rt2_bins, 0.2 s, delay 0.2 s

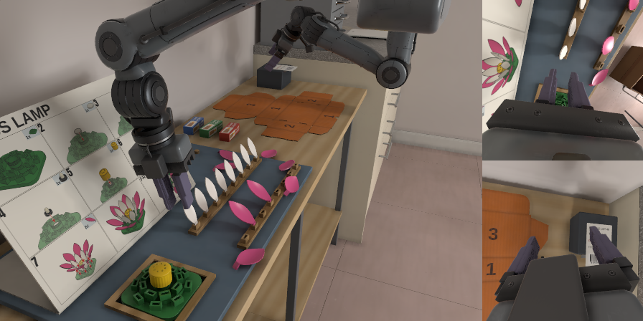R 493 -309 133, 60 -11 -79, 27 -90 33, 94. L 247 618 104, -15 -15 -98, -95 -26 19, 23. Base. Camera -158 1121 512, 43 -78 -46, -88 -48 0

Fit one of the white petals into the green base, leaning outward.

0 128 128 128 128 128 128 0 130 124 128 127 129 123 191 128 128 128
